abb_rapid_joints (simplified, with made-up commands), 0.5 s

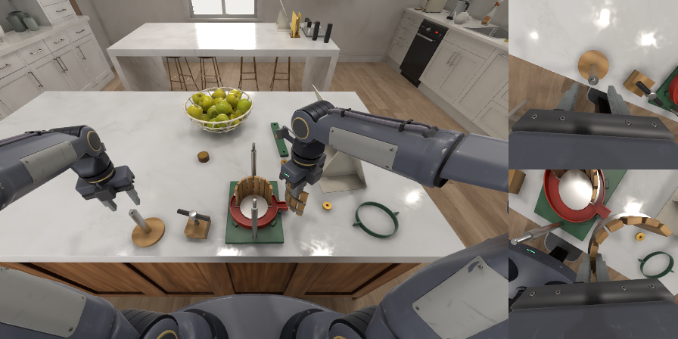R joints -16 15 12 101 -21 75 -4, 389 -118 232, 0 0 -100, 63 -78 0, 8. L joints -9 6 -28 103 -18 66 7, 378 372 188, 0 0 -100, 33 -94 0, 52. Torso joints 589. Base. Head 0 47. Camera 52 1 682, 68 0 -73, 0 -100 0
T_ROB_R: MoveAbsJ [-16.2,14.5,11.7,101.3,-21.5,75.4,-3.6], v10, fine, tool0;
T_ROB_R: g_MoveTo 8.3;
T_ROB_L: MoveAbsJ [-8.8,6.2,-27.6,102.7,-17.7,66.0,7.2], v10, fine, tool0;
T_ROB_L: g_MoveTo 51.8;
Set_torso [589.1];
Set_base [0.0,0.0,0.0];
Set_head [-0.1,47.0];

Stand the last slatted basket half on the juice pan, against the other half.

T_ROB_R: MoveAbsJ [-15.9,18.5,18.4,92.5,-23.0,82.4,-38.4], v100, fine, tool0;
T_ROB_R: g_MoveTo 0.0;
